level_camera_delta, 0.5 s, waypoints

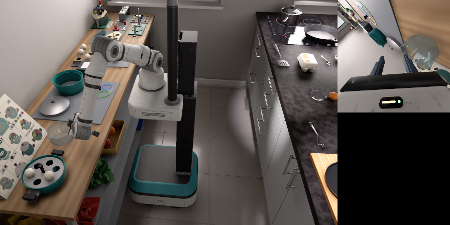R -488 960 1043, -46 43 78, -36 71 -61, 51. Base. Camera 1106, -1 66 75, 100 1 0

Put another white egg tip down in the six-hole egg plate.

R517495658523540456500 B500500500
